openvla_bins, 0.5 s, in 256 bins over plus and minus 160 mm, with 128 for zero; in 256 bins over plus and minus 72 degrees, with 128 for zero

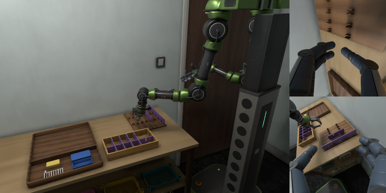R 315 -132 1622, -86 51 7, -4 -20 98, 90, tips 0 -54 145, 12 53 147, -12 53 147. L -70 141 1488, -33 42 84, 20 91 -37, 12, tips 0 15 145, 12 -14 147, -12 -14 146. Base. Camera 1592, -2 -92 -39

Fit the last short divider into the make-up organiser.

128 128 128 128 128 128 183 128 128 128 128 128 128 128 128 128 143 110 164 149 94 87 25 128 128 128 128 128 128 128 128 128 128 128 128
